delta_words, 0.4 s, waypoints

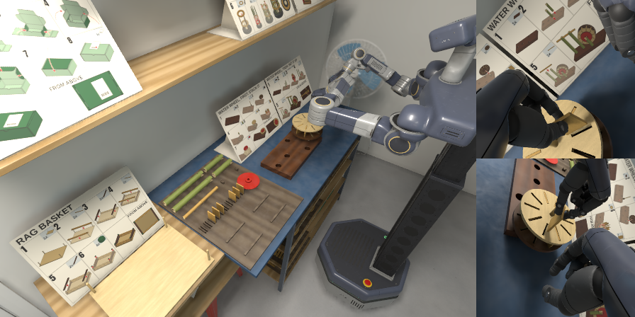R 528 784 1364, -1 100 0, -87 -1 -50, 6, tips 15 32 124, 16 62 125, 6 44 74, -10 40 66, -22 39 59. L 414 794 1274, -3 100 4, 59 5 -80, 0, tips 16 -40 125, 16 -56 125, 7 -44 69, -10 -41 61, -21 -40 55. Base. Camera 990, -2 67 74, 100 2 0

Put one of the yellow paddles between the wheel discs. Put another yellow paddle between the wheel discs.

R right 24 up 1 away 23 ccw 8 open 1t500500500i499500500m500500500r500500500l501500499 L down 13 tipaway 0t501495499i500505498m500500500r500501500l500500500
